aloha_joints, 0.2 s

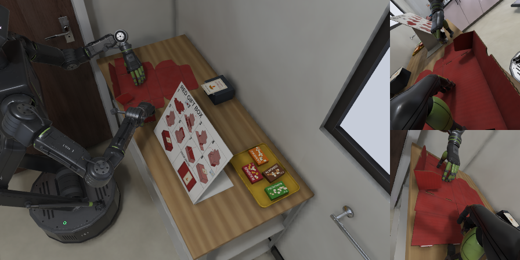R joints 53 47 -69 103 68 -42 -5, 489 -106 26, 10 13 -99, 57 80 16, 30, tips 16 16 108, 16 78 109, 6 44 74, -10 40 66, -21 39 60. L joints 38 21 -13 74 63 -96 -68, 522 199 15, 1 -2 -100, -14 99 -2, 96, tips 16 9 123, 22 -102 125, 4 -104 125, -13 -103 122, -28 -101 104. Torso joints 394. Base. Camera 284 -1075 1188, 27 55 -79, 91 -41 3
[0.667, 0.370, -0.220, 1.296, 1.101, -1.681, -1.185, 1.00, 0.016, 0.009, 0.123, 0.022, -0.102, 0.125, 0.004, -0.104, 0.125, -0.013, -0.103, 0.122, -0.028, -0.101, 0.104, 0.917, 0.829, -1.197, 1.800, 1.185, -0.731, -0.084, 0.31, 0.016, 0.016, 0.108, 0.016, 0.078, 0.109, 0.006, 0.044, 0.074, -0.010, 0.040, 0.066, -0.021, 0.039, 0.060, 0.394, 0.000, 0.000, 0.000]

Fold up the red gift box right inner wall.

[0.663, 0.364, -0.236, 1.278, 1.082, -1.673, -1.189, 0.85, 0.015, 0.005, 0.124, 0.022, -0.103, 0.126, 0.003, -0.103, 0.127, -0.013, -0.103, 0.122, -0.028, -0.101, 0.104, 0.888, 0.811, -1.208, 1.764, 1.168, -0.696, -0.105, 0.29, 0.016, 0.017, 0.108, 0.016, 0.076, 0.108, 0.006, 0.043, 0.074, -0.010, 0.040, 0.066, -0.021, 0.039, 0.060, 0.393, 0.000, 0.000, 0.000]
